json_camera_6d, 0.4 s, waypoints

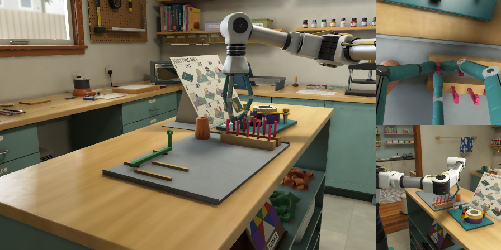R 152 -20 1117, 1 97 23, 54 18 -82, 6, tips 0 -10 199, 8 5 199, -8 4 200. Camera 311, -1 -97 -23
{"arm": {"position": [0.152, -0.020, 1.117], "rotation": [0.841, -0.130, 0.525, 0.540, 0.184, -0.821], "gripper": 0.006, "thumb": [0.000, -0.010, 0.199], "index": [0.008, 0.005, 0.199], "middle": [-0.008, 0.004, 0.200]}}

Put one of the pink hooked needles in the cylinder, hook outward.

{"arm": {"position": [0.152, -0.020, 1.117], "rotation": [0.841, -0.130, 0.525, 0.540, 0.184, -0.821], "gripper": 0.000, "thumb": [0.000, -0.003, 0.198], "index": [-0.001, 0.000, 0.196], "middle": [0.001, -0.001, 0.196]}}
